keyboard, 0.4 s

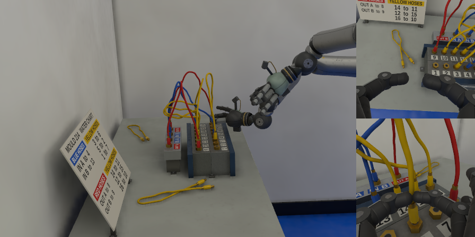R 121 563 1806, -86 6 51, 51 0 86, 0, tips 0 -13 130, 23 78 145, 0 3 132, -23 77 145. L 242 414 1486, -82 58 1, 2 0 100, 17, tips 0 18 129, 23 -101 131, 0 -17 131, -23 -101 131. Base. Camera 726, -2 30 95, 100 5 0

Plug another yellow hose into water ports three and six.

R> d1 f16
